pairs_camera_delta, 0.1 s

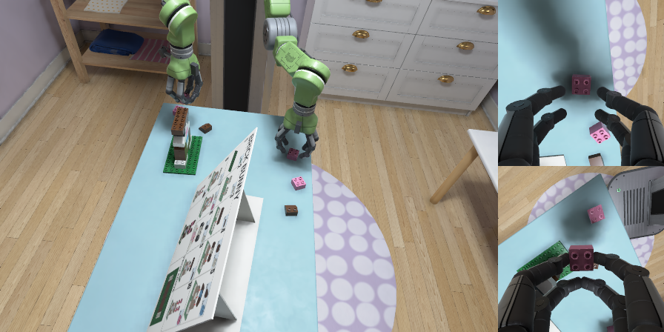R -192 -209 1031, -6 66 75, 57 -59 57, 25, tips 18 -19 146, 18 21 146, -18 5 141, -18 -5 140. L 138 -54 1025, -7 66 75, 95 28 -16, 43, tips 18 29 147, 18 -29 147, -18 -29 146, -18 29 146. Base. Camera 1498, 7 -66 -75

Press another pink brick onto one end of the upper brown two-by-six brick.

R: position x=+2 y=-11 z=-32 rotation rx=-0.7 ry=+10.1 rz=+12.1 grip=-15 thumb thumb_x=+1 thumb_y=+31 thumb_z=-16 index index_x=+0 index_y=-45 index_z=-26 middle middle_x=+0 middle_y=-26 middle_z=-18 ring ring_x=+0 ring_y=+26 ring_z=-17 | L: position x=+0 y=+0 z=+0 grip=-1 thumb thumb_x=+0 thumb_y=+0 thumb_z=+0 middle middle_x=+0 middle_y=+0 middle_z=+0 ring ring_x=+0 ring_y=+0 ring_z=+0 | base forward=+0 left=+0 turn_left=+0.0
